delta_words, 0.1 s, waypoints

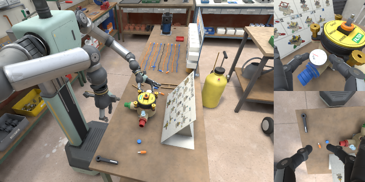R -167 567 487, 1 100 0, 21 0 98, 32, tips 0 -26 145, 23 98 133, 0 24 147, -23 103 129. L 47 741 848, 42 48 -77, -87 -2 -49, 43, tips 0 31 145, 23 -98 133, 0 -30 147, -23 -102 129. Base. Camera 857, -3 65 76, 100 5 0

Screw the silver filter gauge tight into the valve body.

R right 1 tipaway 0 open 1t500500500i500505495m500500500r500498501 L down 2 near 1 ccw 1 close 20t500491497i500501501m500516495r500506505 B500500500
